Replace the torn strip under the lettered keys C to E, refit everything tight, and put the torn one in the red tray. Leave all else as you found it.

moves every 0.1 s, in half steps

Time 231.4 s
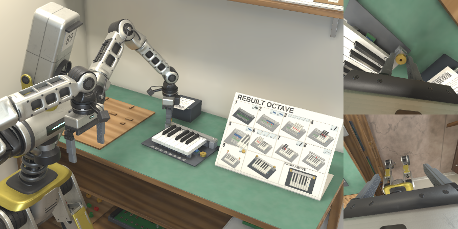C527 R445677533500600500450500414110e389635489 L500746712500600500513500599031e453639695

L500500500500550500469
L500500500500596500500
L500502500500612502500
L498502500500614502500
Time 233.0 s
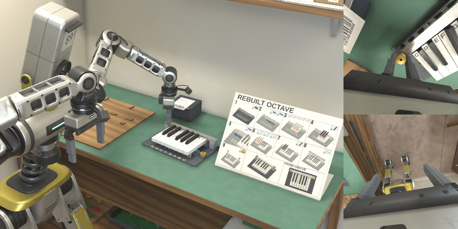C527 R445677533500600500449500414110e389635489 L500746712500600501485501401024e437656708

L502502498500614500500
L502502498498614500500
L502502498498614502500
L502502498500614502500
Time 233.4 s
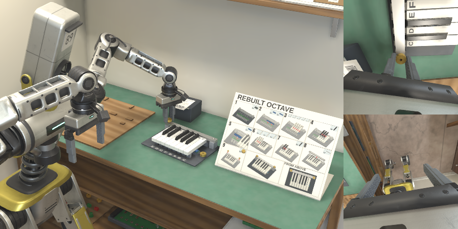C527 R445677533500600500449500414110e389635489 L500746712500600501415500448024e435660710

L502502498500614500500
L502502498498614500500
L500502498498614502500
L500502498498614502500
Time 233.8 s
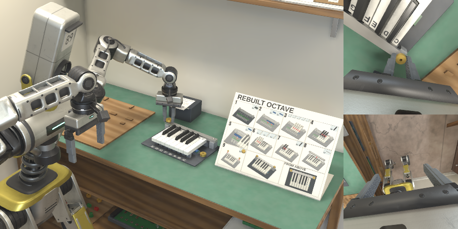C527 R445677533500600500449500414110e389635489 L500746712500600501402500520024e434662711

L500502498498614502500
L500502498500606502500
L500502498500566500500
hold
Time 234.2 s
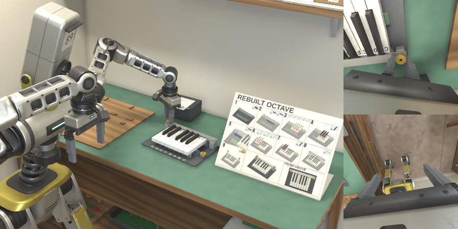C527 R445677533500600500449500414110e389635489 L500746712500600501448499586024e434664711

hold
L500502498500500500500
L500502498500492500510
L500502498500452500507
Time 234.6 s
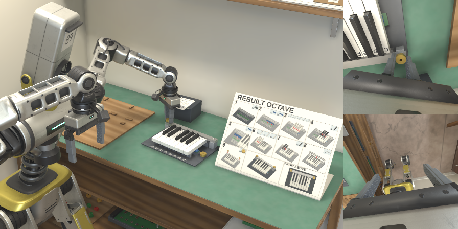C527 R445677533500600500449500414110e389635489 L500746712500600501448499585034e434664711

L500500500500408500500
L500498502500388500500
L500500502500386500500
L500500500500386500500
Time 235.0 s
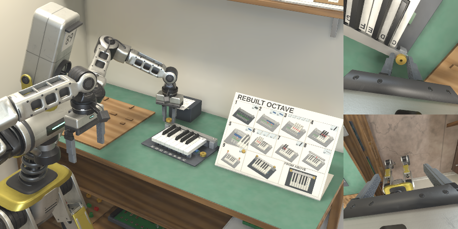C527 R445677533500600500449500414110e389635489 L500746712499600500406499535031e435662711

L500500500502386500500
L500500500502386498500e502490496
L498500500500386498500
L500500500500386500500
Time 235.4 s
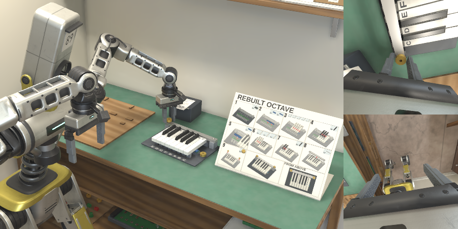C527 R445677533500600500449500414110e389635489 L500746712500600501418500443031e436659710

L500500500500386500500
L500500500500388500500
L500500500500388500500
L500500500500386500500
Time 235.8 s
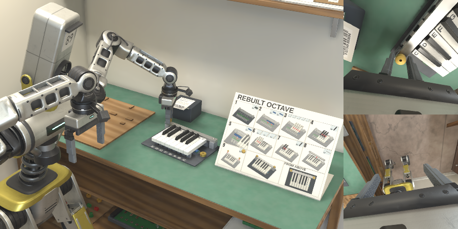C527 R445677533500600500449500414110e389635489 L500746712499600500479500402031e438656708

L500500500500386500500
L500500500502386500500
L500500500502386498500
L500500500500386498500
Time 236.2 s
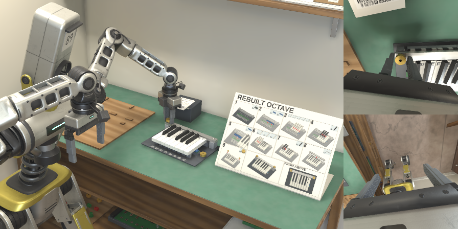C527 R445677533500600500449500414110e389635489 L500746712499600501570501428031e440652706

L500498500500386500500
L500500500500386500500
L500500500500386498500
L500500500500388498500
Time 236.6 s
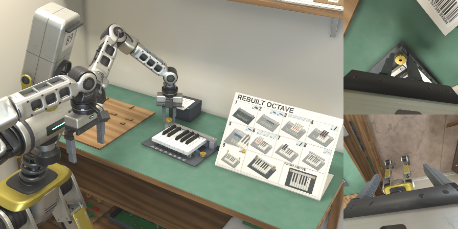C527 R445677533500600500449500414110e389635489 L500746712500600501600500507031e444647703

L500500500500388500500
L500500500500386500500
L500500500500386500500
L500500500502386500500
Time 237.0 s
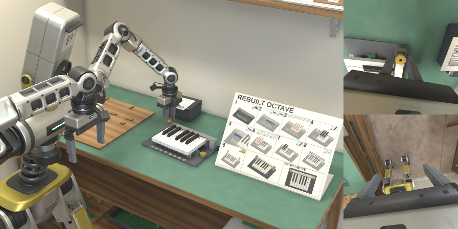C527 R445677533500600500449500414110e389635489 L500746712499600500560500580031e449643699

L500500500502394500500
L500500498500436498500
L500500500500478498500
hold
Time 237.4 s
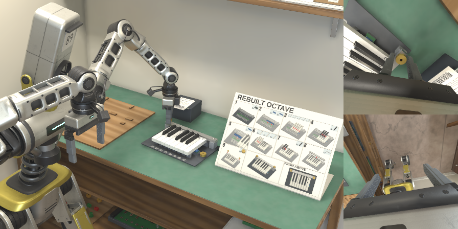C527 R445677533500600500449500414110e389635489 L500746711500600500514500599031e452640696

hold
L500500500500548500469
L500500500500596502500
L500500500500614502500e477520523
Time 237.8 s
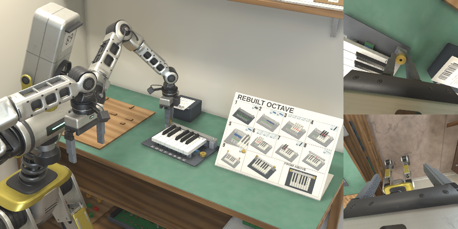C527 R445677533500600500450500414110e389635489 L500746712500600501547500588024e449642698

L500500500498614500500
L500500500498614500500
L500500500500614500500
L500500500500614502500
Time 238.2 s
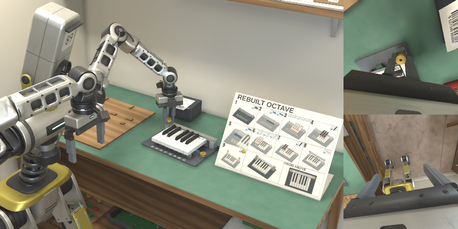C527 R445677533500600500449500414110e389635489 L500746712500600501598500521023e444647703

L500500500500612502500
L500500500500612502500
L500500500500614502500
L500500500500614502500
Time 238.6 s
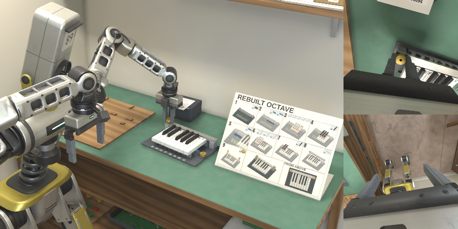C527 R445677533500600500449500414110e389635489 L500746712500600501586500449023e440652706

L502500500500614502500
L502500500500614502500
L502500500500614502500
L502500500500614502500
